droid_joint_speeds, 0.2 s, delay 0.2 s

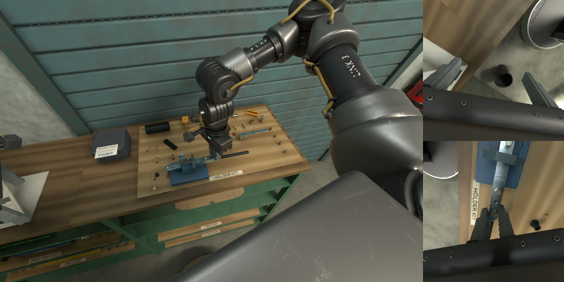R joints 107 29 -117 124 -67 2 82, 433 -207 97, 0 0 -100, 98 17 0, 16. L joints 126 40 -127 118 -67 18 -94, 469 303 191, 0 0 -100, -97 -23 0, 110. Torso joints 753. Base. Head -27 50. Camera 119 -34 594, 57 -29 -76, -45 -89 0

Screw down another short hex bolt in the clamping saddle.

[-0.04, 0.04, 0.07, -0.01, -0.07, 0.00, 1.72, 1.00, 0.00, 0.00, 0.00, 0.01, 0.00, 0.00, 0.01, 0.00, 0.000, 0.000, 0.000, 0.00, 0.00, 0.00]
